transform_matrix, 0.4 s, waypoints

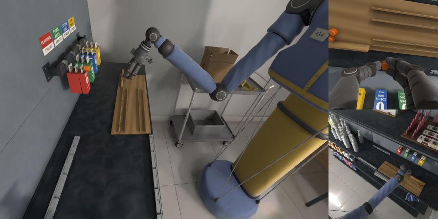R 913 -408 141, 50 -3 -87, 5 100 -1, 8, tips 0 -15 175, 15 15 177, -15 17 177. Base. Camera 974 444 583, -29 -73 -63, -96 25 14
matrix: -0.865 0.050 0.499 0.913 0.037 0.999 -0.034 -0.408 -0.500 -0.011 -0.866 0.141; gripper: 0.008; thumb: 0.000 -0.015 0.175; index: 0.015 0.015 0.177; middle: -0.015 0.017 0.177
base: 0.000 0.000 0.000

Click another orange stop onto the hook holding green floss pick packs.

matrix: -0.493 0.045 0.869 0.959 0.025 0.999 -0.038 -0.347 -0.869 0.003 -0.494 0.205; gripper: 0.000; thumb: 0.000 -0.001 0.168; index: 0.015 0.004 0.172; middle: -0.015 0.002 0.171
